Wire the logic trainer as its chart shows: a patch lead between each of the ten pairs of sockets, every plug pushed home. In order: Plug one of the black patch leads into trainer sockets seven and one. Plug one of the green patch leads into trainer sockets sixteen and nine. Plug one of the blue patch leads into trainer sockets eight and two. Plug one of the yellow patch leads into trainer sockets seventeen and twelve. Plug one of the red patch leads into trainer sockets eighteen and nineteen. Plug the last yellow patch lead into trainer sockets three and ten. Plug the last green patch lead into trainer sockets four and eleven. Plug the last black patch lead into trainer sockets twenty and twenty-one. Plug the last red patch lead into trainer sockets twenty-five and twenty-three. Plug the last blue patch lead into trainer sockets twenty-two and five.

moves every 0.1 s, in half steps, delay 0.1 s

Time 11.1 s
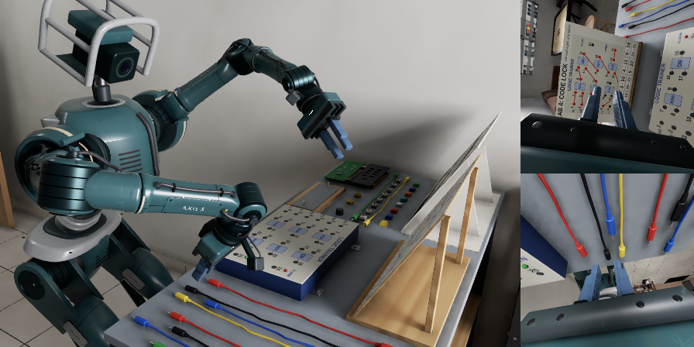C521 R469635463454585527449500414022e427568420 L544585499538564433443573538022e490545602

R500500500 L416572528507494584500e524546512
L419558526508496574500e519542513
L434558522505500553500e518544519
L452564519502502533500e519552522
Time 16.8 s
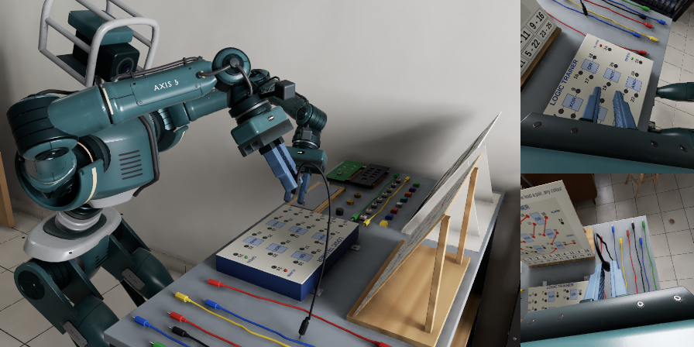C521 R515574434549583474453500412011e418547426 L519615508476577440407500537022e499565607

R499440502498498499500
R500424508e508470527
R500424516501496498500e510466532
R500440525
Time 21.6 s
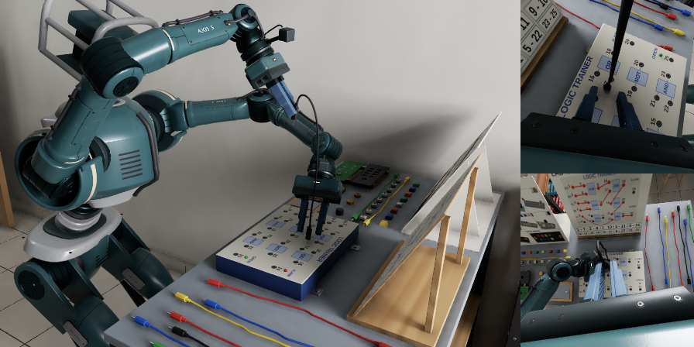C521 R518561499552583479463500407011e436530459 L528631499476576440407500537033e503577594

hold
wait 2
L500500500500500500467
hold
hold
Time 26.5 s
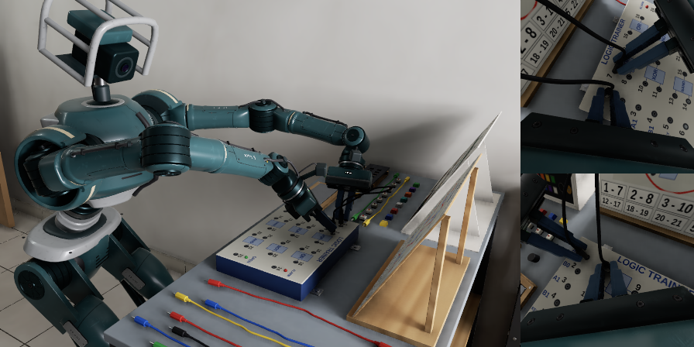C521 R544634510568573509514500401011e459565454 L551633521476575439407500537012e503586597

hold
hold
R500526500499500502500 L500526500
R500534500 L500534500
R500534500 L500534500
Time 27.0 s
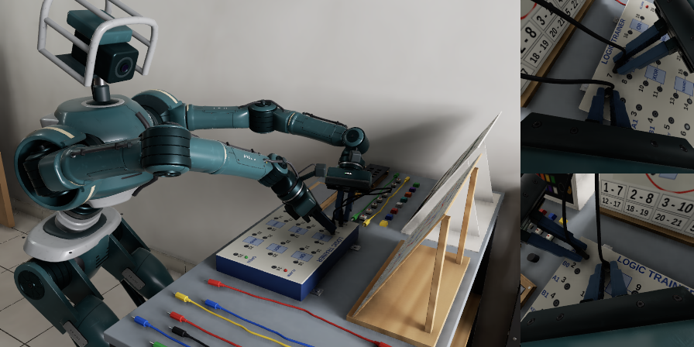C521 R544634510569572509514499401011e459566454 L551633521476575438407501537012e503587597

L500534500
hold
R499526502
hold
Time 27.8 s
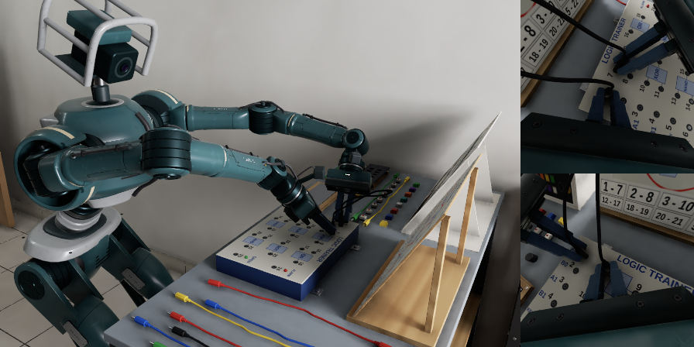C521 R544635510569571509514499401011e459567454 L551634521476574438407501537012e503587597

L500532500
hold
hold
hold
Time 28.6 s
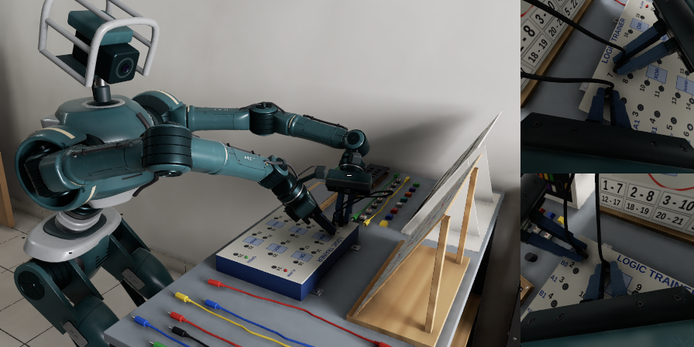C521 R544635510568573509514499401011e459566455 L551634521475574438407500537012e503588597

L499494502
hold
hold
R500494500500500500511 L499494502500500500511
hold
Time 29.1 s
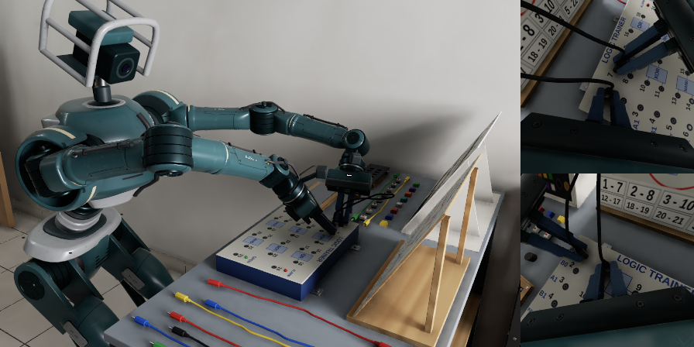C521 R544635510567573509514500401011e459565455 L551634520476575438407500537012e503587597

R498500499
hold
R491494496 L502496507
R477478494499500502500 L504478517
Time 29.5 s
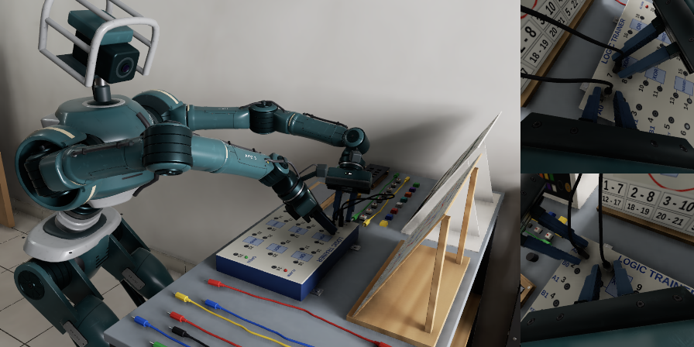C521 R544635510567573509514500401022e459565455 L551633521476575438407500537023e503587598

R460464486501502504500 L498458524500498500500e497470528
R445456471500504508500 L485442525500494500500
R435454456499508512500 L467436514500488500500
R427456446497510518500e447454457 L445442496500486500500
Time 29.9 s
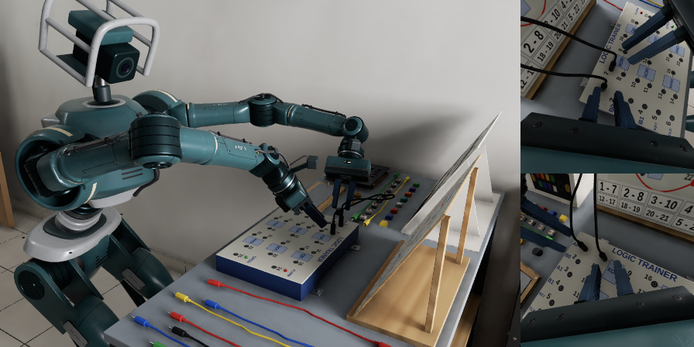C521 R536627506565576508512500401022e453559449 L550625525477575438406500535023e503581604

R425462437498512522500e443460458 L429454478502484501500
R427466431500514525500e441472456 L422466465502484501500
R428472426500514525500e442482454 L418476458500484500500
R429476424499514527500e442488454 L419482454500484500500
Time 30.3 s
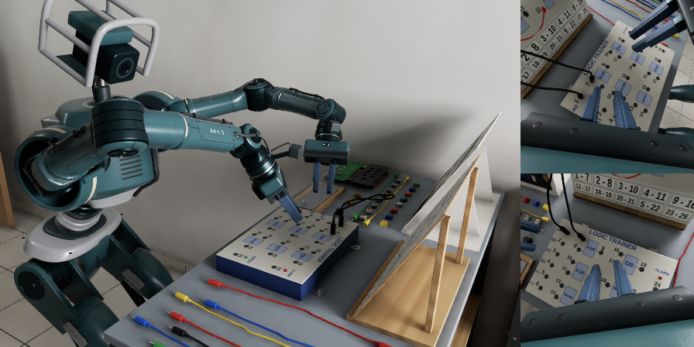C521 R520618493553584502503500400022e441551439 L536614522485576436403500523023e499573616

R430480420501516529500e445496457 L421490453502484501500
R433484416503516530500e446502459 L427498454502486501500
R433490415503516530500e447506464 L440506462500486500500
R434496413502518532500e451512467 L458516472500486500500
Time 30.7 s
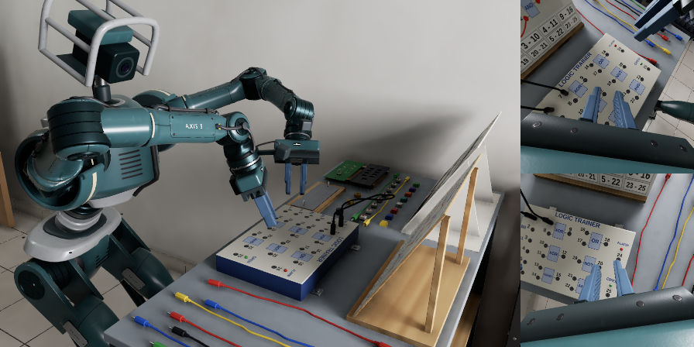C521 R504613476535593497492500400022e428549429 L518612512493577436401500511023e497564617

R436500413504518532500e455516468 L475516483500490500500
R436508411506518533500e457520468
R436516413507518531500e460522471
R439522416507518529500e463526474
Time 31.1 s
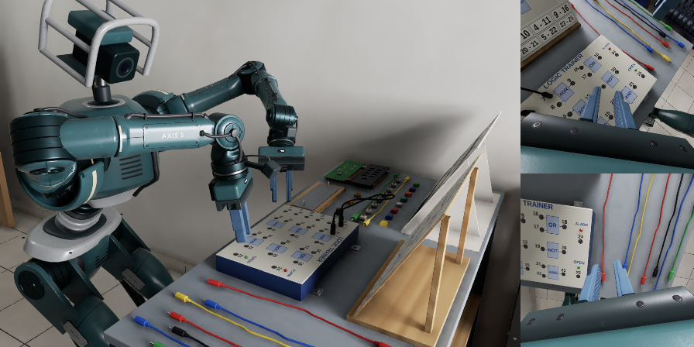C521 R490613457513599498479500402022e417553421 L512615507498577436400501504023e496560614

R439528416507516529500e466538473 L500500500
R439534418507516529500e470548472
R440538422509516527500e473544476
R443542425511518528500e475534483
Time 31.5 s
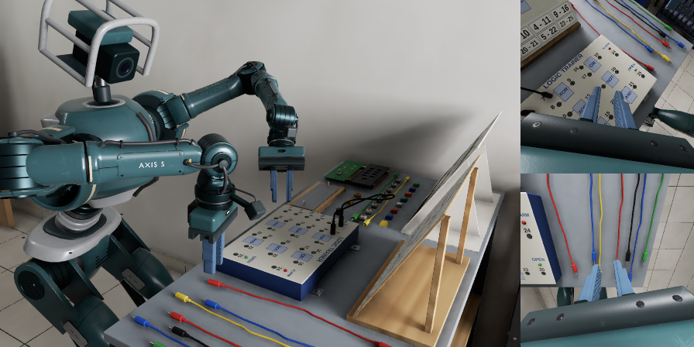C521 R476619438491600503467500406022e409561415 L512615508498577436400500504023e496560614

R446546430511518528500e485530488
R450548437511516528500e492524492
R459546450513516528500
R473542468514516526500
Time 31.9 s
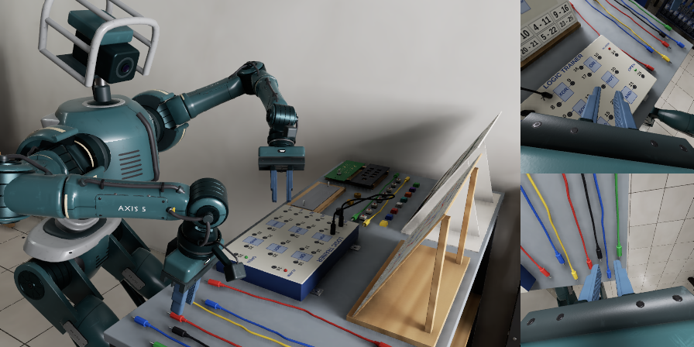C521 R465628423472595515455501411022e405568412 L512615508498577436400500504023e496560614

R486530484510512519500
R495514495504506509500
hold
hold
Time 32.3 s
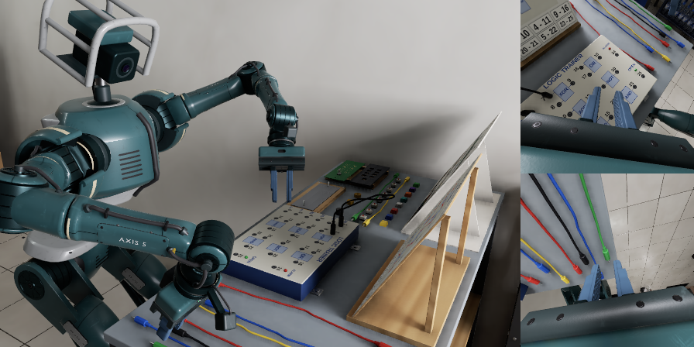C521 R461635418460588525446500416022e409571412 L512615508498577436400500504023e496560614

hold
R492510506507500512500
R482524514514500524500
R477538517518498527500
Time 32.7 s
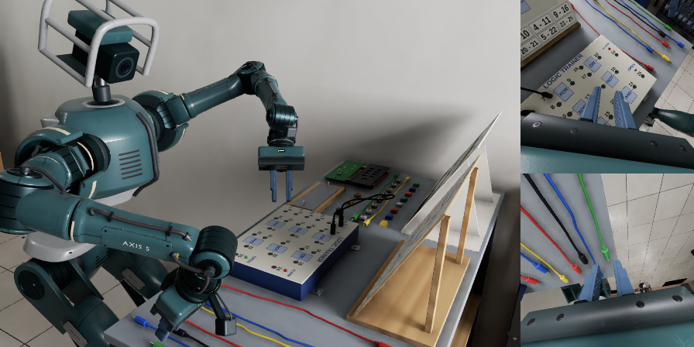C521 R459636419455584528446500416022e411572412 L512615508498577436400500504023e496560614

R479544515516500525500
R485542509512500518500
R493536504506500510500
R498520501
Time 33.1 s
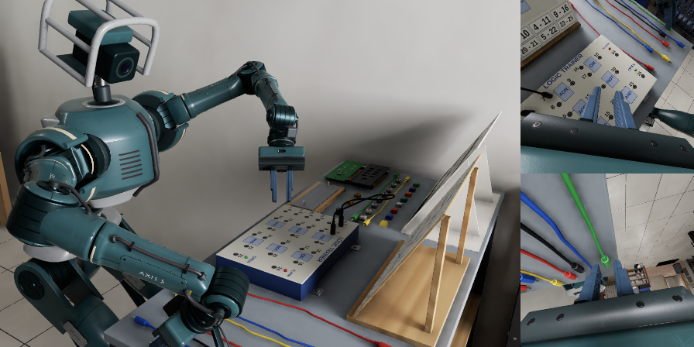C521 R456645422442573536447500415022e418577414 L512615508498577436400500504023e496560614

hold
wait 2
R500504500500500500478
hold
hold
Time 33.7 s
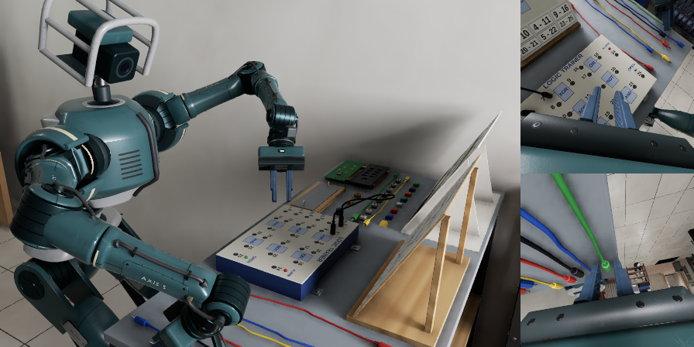C521 R455647422441572537447500415022e419579414 L512615508498577436400500504023e496560614

hold
hold
hold
R500490500499500498500e494486500
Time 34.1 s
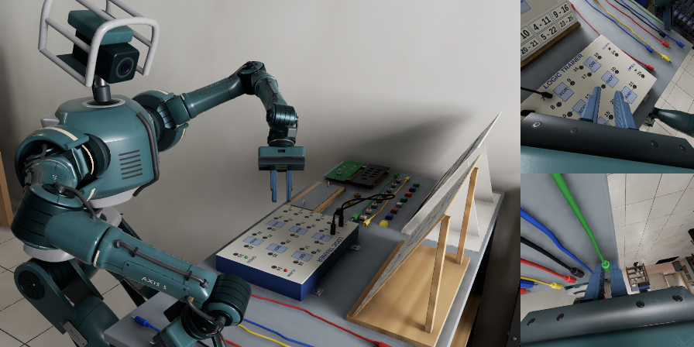C521 R455647422441572537447500415011e419579414 L512615508498577436400500504023e496560614

R500466500497500495500
R501442502493500488500
R499434502487500480500
R500432500484500473500
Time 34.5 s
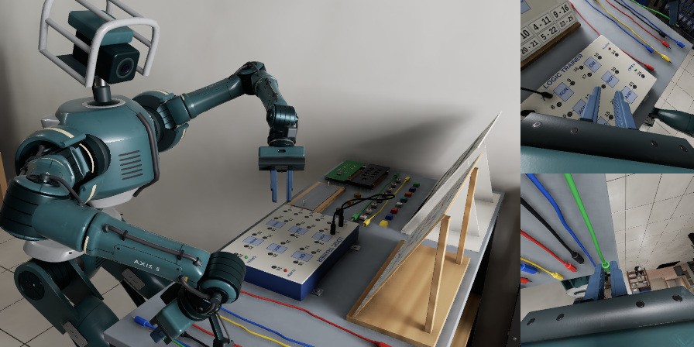C521 R455638422446577534447500415011e415574413 L512615508498577436400500504023e496560614

R500432500483500471500
R500432500481500470500
R500432500481500470500e439486497
R500434500481500470500e445490498
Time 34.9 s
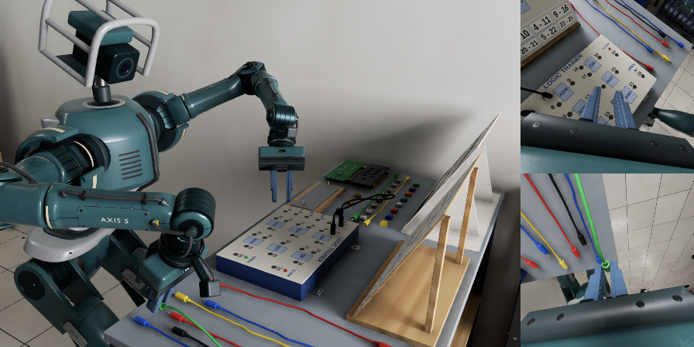C521 R455623422465591522447500415011e401570411 L512615508498577436400500504023e496560614

R498434501481500470500e449496499
R500434500481500468500
R502440499481500468500
R510446492479500470500
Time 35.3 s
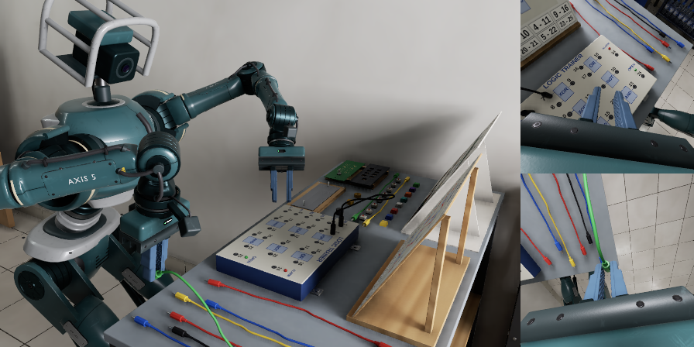C521 R455608422489599507447500415011e389569411 L512615508498577436400500504023e496560614

R525450484479500470500
R545456470481498470500
R565466457481498470500
R575474449481496468500
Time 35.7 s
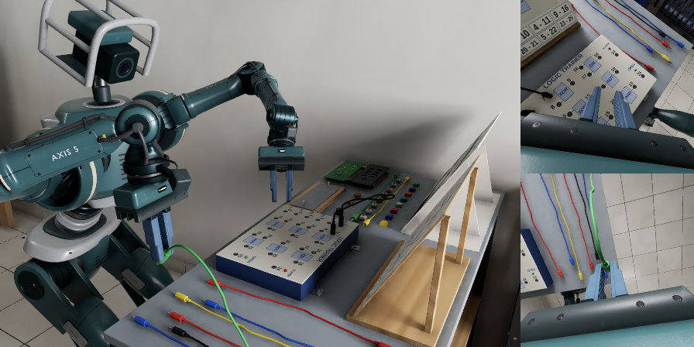C521 R463598417512599492448500415011e385569411 L512615508498577436400500504023e496560614

R580478446479494468500e512486503
R582480445479494468500
R582476445482494466500
R581474442483494469500
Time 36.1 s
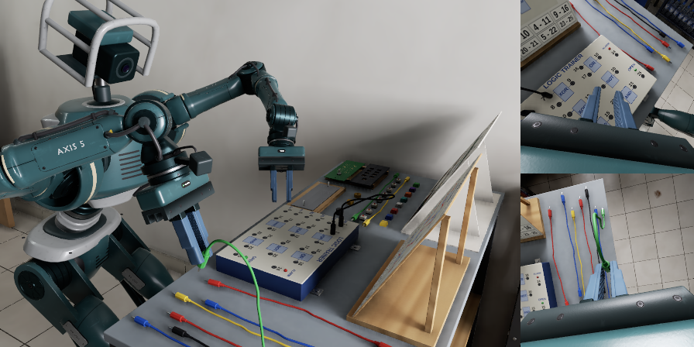C521 R481593406536591479451500413011e389566411 L512615508498577436400500504023e496560614

R581468442483492471500
R578468446487492478500e533482507
R571472448493494486500e545476510
R559462457496494493500e550474513
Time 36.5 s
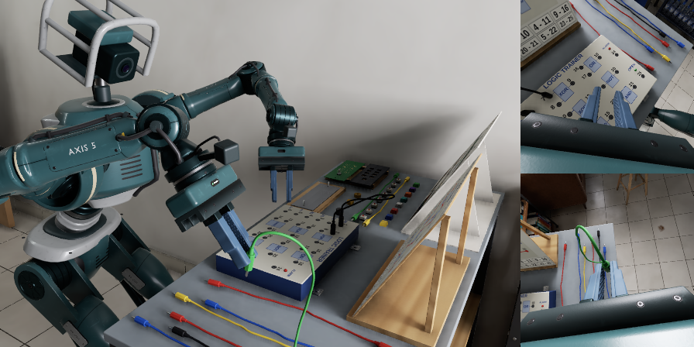C521 R498586394554580474456500410011e395564412 L512615508498577436400500504023e496560614

R541440469499492498500e549468519
R523430481500492500500
R511442490500494500500
R503450495500494500500
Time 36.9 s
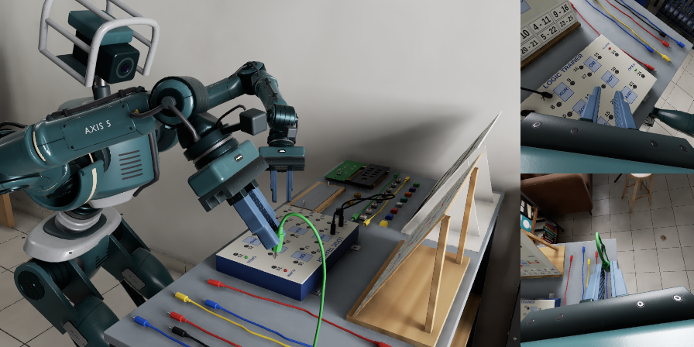C521 R506573388556579476461500408011e406557416 L512615508498577436400500504023e496560614

R499444498500494500500
R499432504500494500500
R499424510498492499500
R501432519498492499500
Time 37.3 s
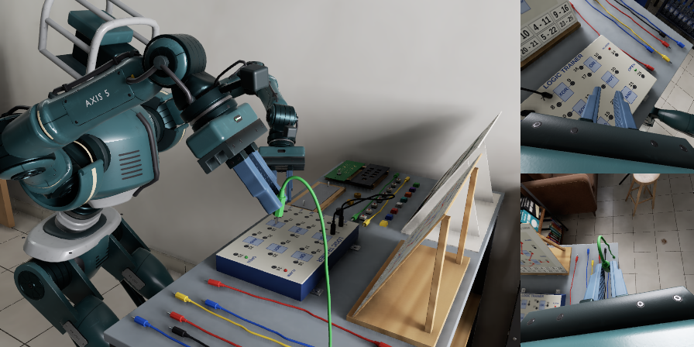C521 R506560388557579479466500406011e411553419 L512615508498577436400500504023e496560614

R501452527500494500500e511472520
R503476536500494500500e497482510
R505490545501492498500e489494501
R505498553500492500500
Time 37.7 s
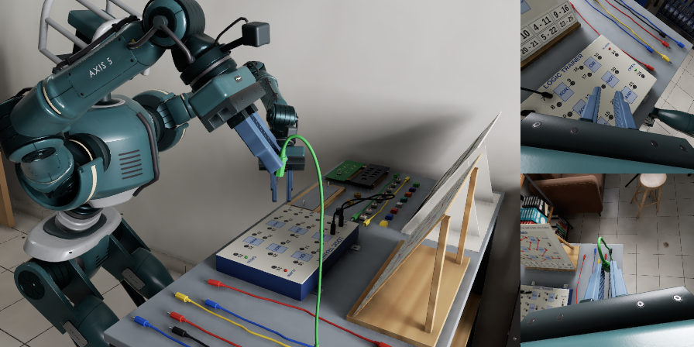C521 R507551395559579482471499404011e413547423 L512615508498577436400500504023e496560614

R504500563500494500500
R506500572500494500500
R508500581502492501500
R508500589502492501500e497488505
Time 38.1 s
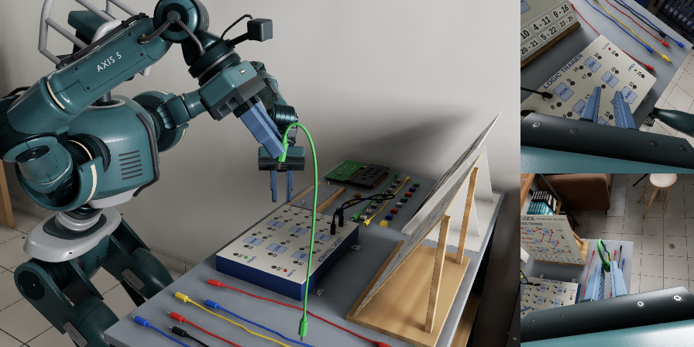C521 R508551409560579485476499403011e411547423 L512615508498577436400500504023e496560614

R508498595500492500500e497484510
R510498598500492500500e503484513
R509500600500492500500e509484515
R509500600501492498500e512482518
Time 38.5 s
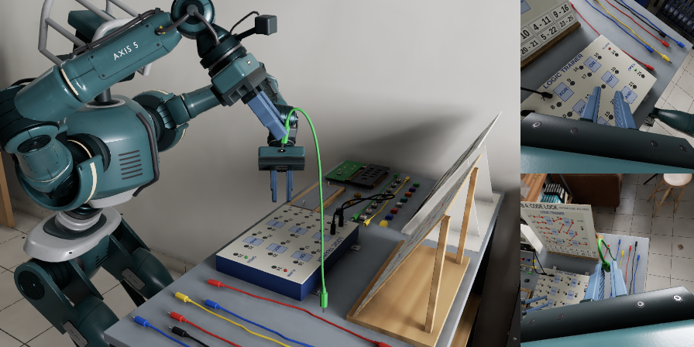C521 R509551430560579488482499402011e411544425 L512615508498577436400500504023e496560614

R510498598502492499500e515480521
R510498598502494501500
R509500600500494500500
R509500600500492500500
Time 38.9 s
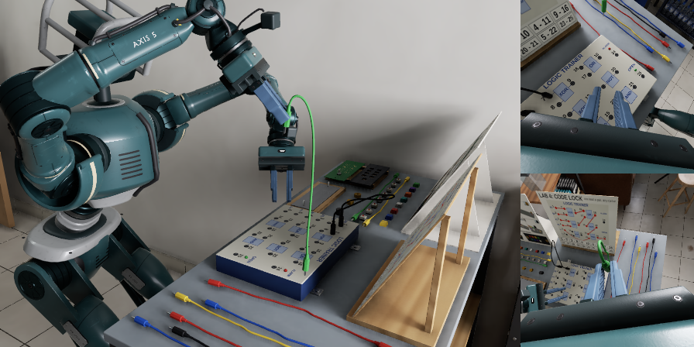C521 R511551452561579491486500401011e414539429 L512615508498577436400500504023e496560614

R510498598500492500500e524476535
R508500595500492500500e522474537
R507500591500492500500e523478537
R508500581500494500500e524482535
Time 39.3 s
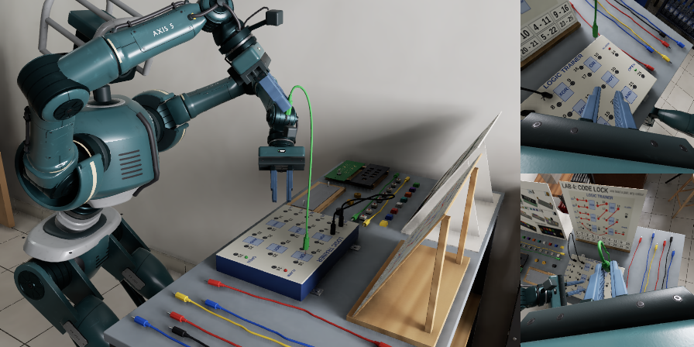C521 R513551474561579495492499400011e419534437 L512615508498577436400500504023e496560614

R508498572502494499500e522484535
R506500566
R504500557500498500500
R504508547500498500500
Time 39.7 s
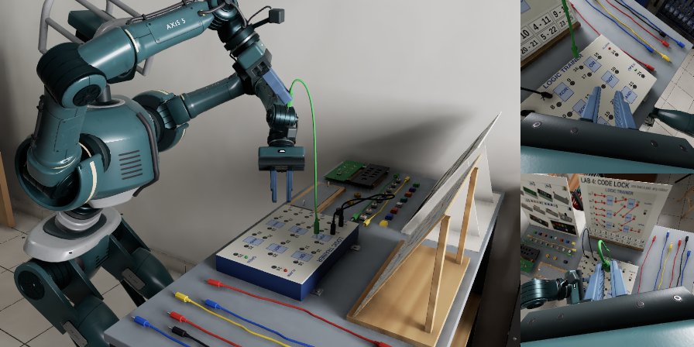C521 R514551489562579497495500400011e424531445 L512615508498577436400500504023e496560614

R505520538500498500500
R503530530
R502532523
R501530513
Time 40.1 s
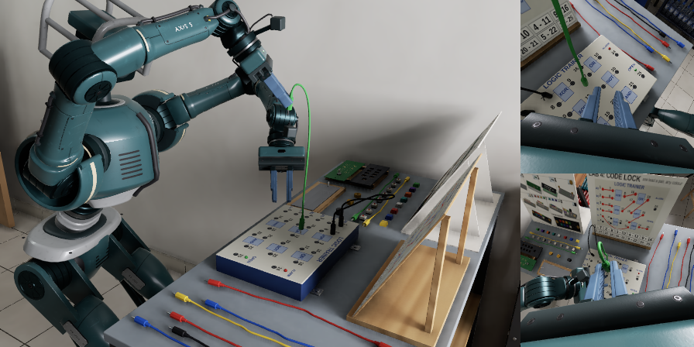C521 R515556497562579497496500400011e427530448 L512615508498577436400500504023e496560614

R501526504
R499518502
R500510500e496496501
R500504500
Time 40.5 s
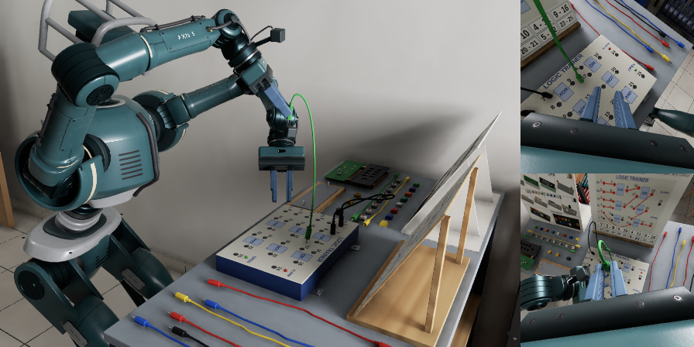C521 R515561499561579498496500400011e429531448 L512615508498577436400500504023e496560614

hold
hold
hold
hold
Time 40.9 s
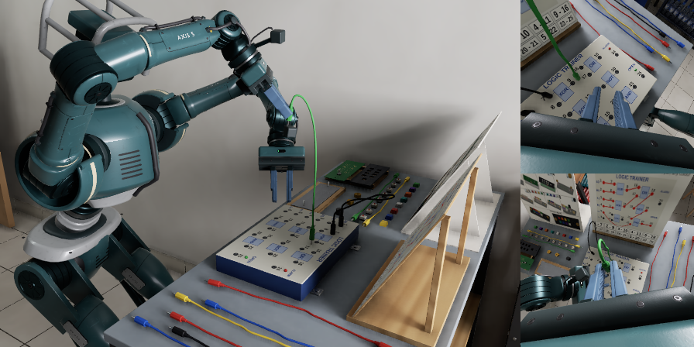C521 R515561499561579498496500400011e428530448 L512615508498577436400500504023e496560614

hold
hold
hold
hold
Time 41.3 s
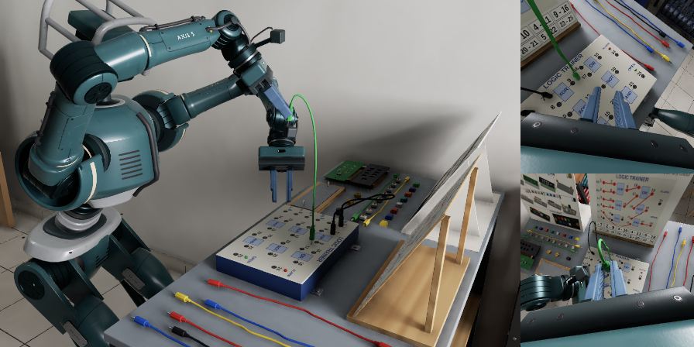C521 R515561499561579498496500400011e428530448 L512615508498577436400500504023e496560614

L521514499500500500511
L544528499
L559542495e516532479
L563548487
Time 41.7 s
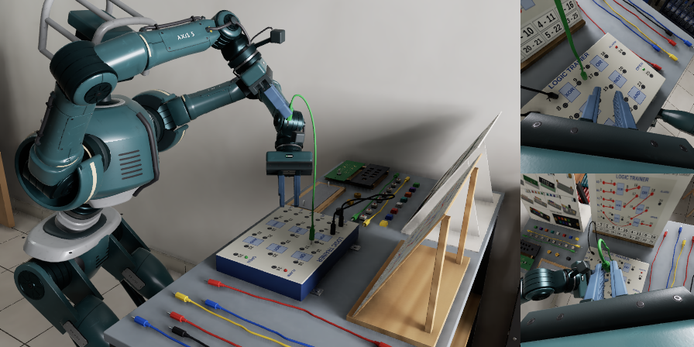C521 R515561499561579498496500400011e428530448 L518619507497577436400500504023e497564613

L554552477
L538552466
L518538461
L507520465
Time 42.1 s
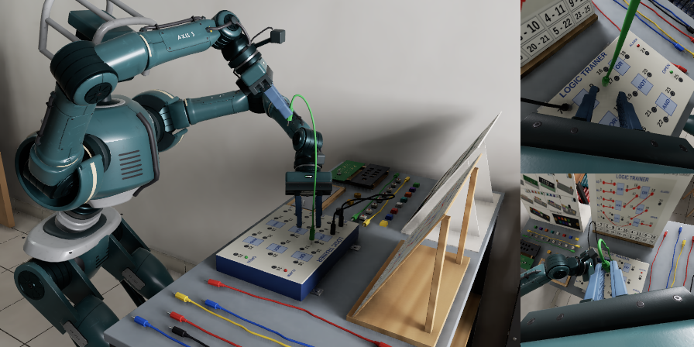C521 R515561499561579497496500400011e428530448 L529630501497577436400500504034e501572605

L502506478
hold
L500500500
hold
hold
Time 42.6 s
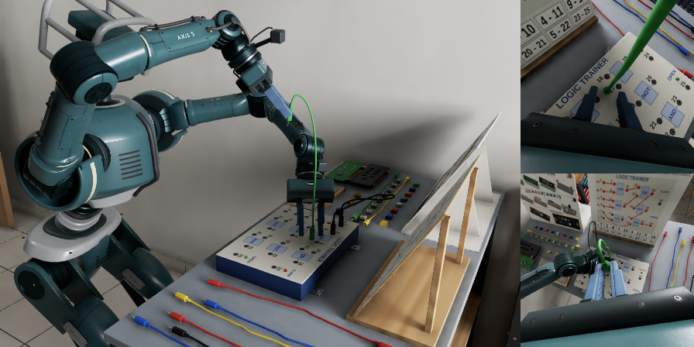C521 R515561499561579498496500400011e428530448 L529632497498576436400500504034e502575600

hold
L500500500500500500467
hold
hold
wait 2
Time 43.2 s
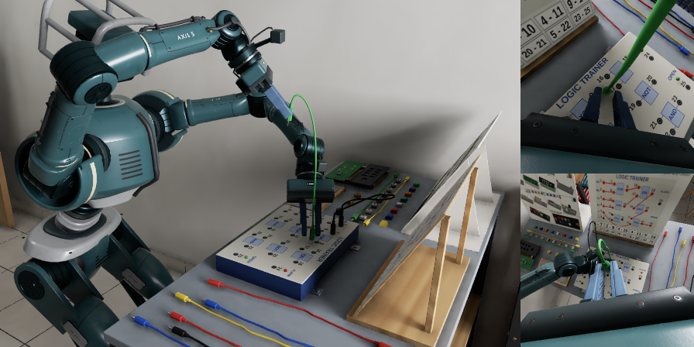C521 R515561499561579498496500400011e428530448 L529632497498576436400500504016e502575600

hold
R503514495 L500496500
R511540490501498498500 L499490502
R517568484500494494500 L501484502502500501500
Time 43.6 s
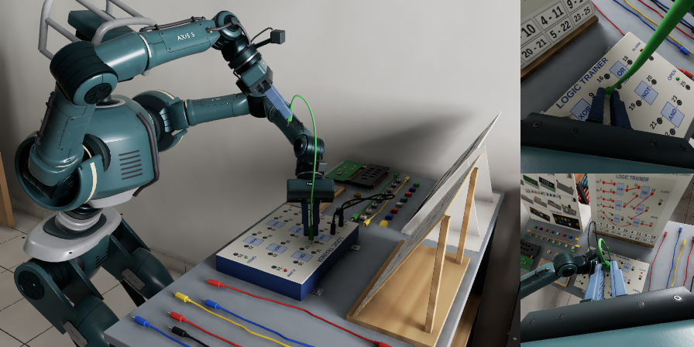C521 R515562498562579498496500400011e428531448 L529631497498576436400500504011e502574600

R522586479500492494500 L506480502e497484497
R524596477500492494500e510534470 L510480503502500501500
R524600479500492492500e511534472 L514484508
R523602481500492492500e515538473 L516492508502500501500
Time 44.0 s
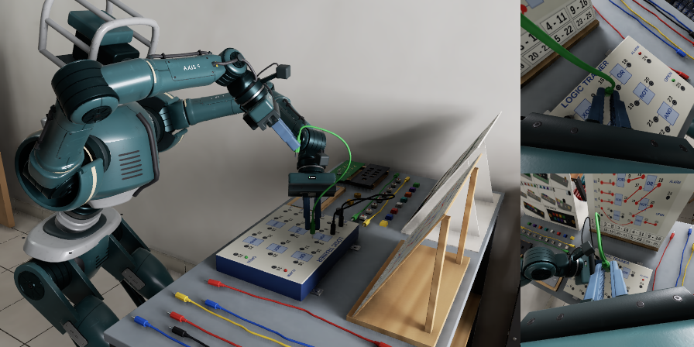C521 R520580494565576501501500400011e430538441 L530627498497577437400500504011e502572600

R523604481500492494500e521542476 L514502508
R525604484500492494500e523544481 L509510504502500499500
R524602486500492492500e525546484 L503510503
R520600489502492492500e526550486 L500506500
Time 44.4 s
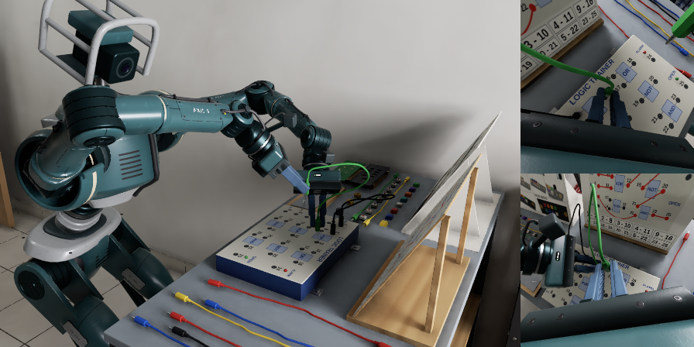C521 R525603490569572505508500400011e435547436 L533627500498578438400500504011e502572600

R517596490502494494500 L500504500
R514582493499496496500
R509562498499496498500
R504538499
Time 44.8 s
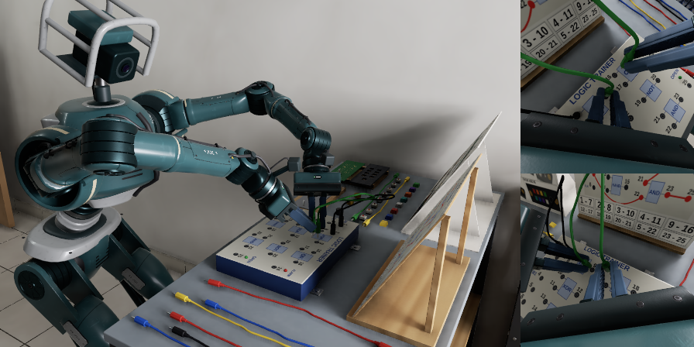C521 R529624488572569509512500401011e440558433 L533628500498578438400500504011e502573600

R502516499
hold
hold
hold
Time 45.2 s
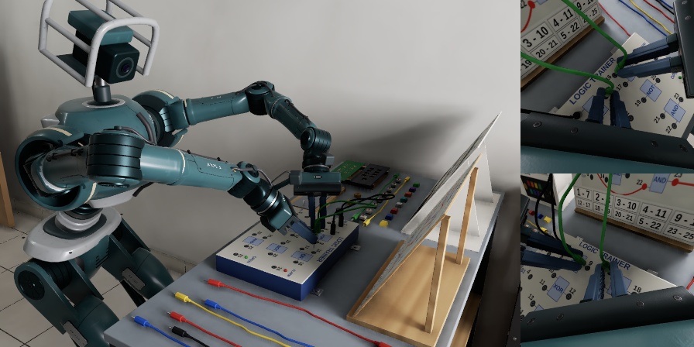C521 R530629488572569510514500401011e442562433 L533628500498578438400500504011e502573600

hold
hold
hold
hold
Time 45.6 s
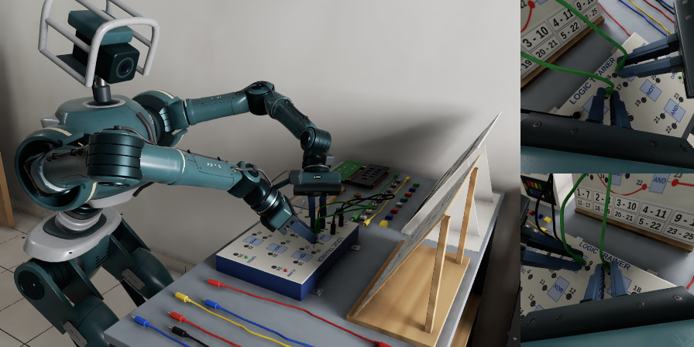C521 R530629488572569510514500401011e442562433 L533628500498578438400500504011e502573600

hold
hold
R500504500 L499506502
R500510500 L497512503
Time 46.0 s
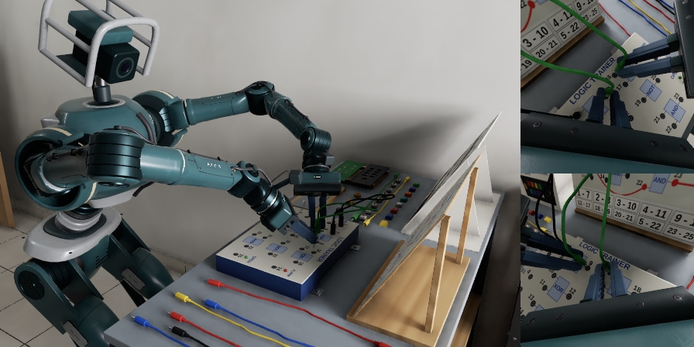C521 R530629488572569510514500401011e442562433 L533628500498578438400500504011e502573600

R500512500 L499514504
R500512500 L499514502
R500516500 L500516500
R500516500e504506501 L500516500
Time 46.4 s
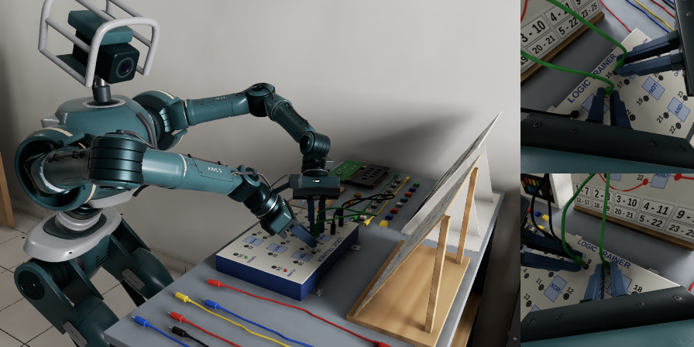C521 R530632488572569510514500401011e442563433 L533631500498578438400500504011e502574600

R500510500e503502503 L500510500
R500506500500500500500e500498500
hold
hold
